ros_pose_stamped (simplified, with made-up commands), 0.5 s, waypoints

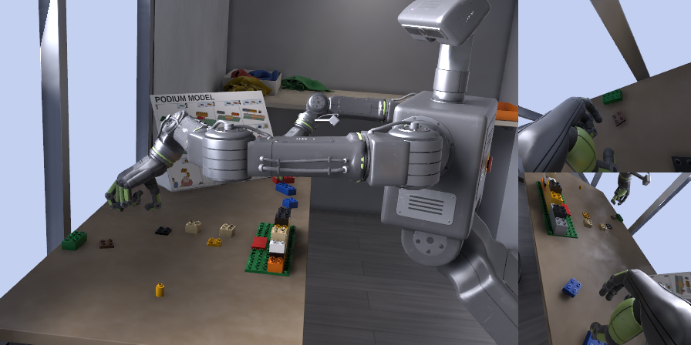R 478 -326 817, -1 0 -100, 50 87 0, 44, tips 15 17 124, 24 77 125, 7 77 125, -10 40 66, -21 39 60. L 635 207 822, 0 -1 -100, -75 -66 1, 28, tips 16 -17 107, 16 -77 107, 6 -44 74, -10 -40 66, -22 -39 60. Base. Camera -129 1256 1293, 39 -88 -27, -90 -42 6
right_pose: {position: {x: 0.4783, y: -0.3258, z: 0.8171}, orientation: {x: -0.257, y: -0.966, z: 0.001, w: 0.004}}
right_gripper: {position: 0.0444}
right_thumb: {thumb_x: 0.0153, thumb_y: 0.0173, thumb_z: 0.1239}
right_index: {index_x: 0.0239, index_y: 0.0768, index_z: 0.1253}
right_middle: {middle_x: 0.0066, middle_y: 0.0766, middle_z: 0.1249}
right_ring: {ring_x: -0.0099, ring_y: 0.0398, ring_z: 0.0658}
right_little: {little_x: -0.0211, little_y: 0.0387, little_z: 0.0600}
left_pose: {position: {x: 0.6346, y: 0.2072, z: 0.8221}, orientation: {x: 0.912, y: -0.411, z: 0.002, w: 0.004}}
left_gripper: {position: 0.0282}
left_thumb: {thumb_x: 0.0160, thumb_y: -0.0170, thumb_z: 0.1066}
left_index: {index_x: 0.0163, index_y: -0.0768, index_z: 0.1073}
left_middle: {middle_x: 0.0061, middle_y: -0.0435, middle_z: 0.0744}
left_ring: {ring_x: -0.0096, ring_y: -0.0404, ring_z: 0.0657}
left_little: {little_x: -0.0215, little_y: -0.0393, little_z: 0.0596}
base: {forward: 0.0000, left: 0.0000, turn_left: 0.000}

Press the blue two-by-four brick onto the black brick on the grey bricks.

right_pose: {position: {x: 0.5033, y: -0.3796, z: 0.7969}, orientation: {x: -0.263, y: -0.965, z: 0.000, w: 0.005}}
right_thumb: {thumb_x: 0.0154, thumb_y: 0.0172, thumb_z: 0.1239}
right_index: {index_x: 0.0239, index_y: 0.0764, index_z: 0.1253}
right_middle: {middle_x: 0.0066, middle_y: 0.0761, middle_z: 0.1249}
right_ring: {ring_x: -0.0100, ring_y: 0.0399, ring_z: 0.0658}
right_little: {little_x: -0.0208, little_y: 0.0386, little_z: 0.0600}
left_pose: {position: {x: 0.6854, y: 0.2337, z: 0.7748}, orientation: {x: 0.912, y: -0.411, z: 0.004, w: 0.003}}
left_gripper: {position: 0.0278}
left_thumb: {thumb_x: 0.0158, thumb_y: -0.0169, thumb_z: 0.1069}
left_index: {index_x: 0.0159, index_y: -0.0771, index_z: 0.1075}
left_middle: {middle_x: 0.0061, middle_y: -0.0436, middle_z: 0.0740}
left_ring: {ring_x: -0.0097, ring_y: -0.0404, ring_z: 0.0658}
left_little: {little_x: -0.0213, little_y: -0.0392, little_z: 0.0593}
base: {forward: -0.0001, left: -0.0002, turn_left: 0.001}
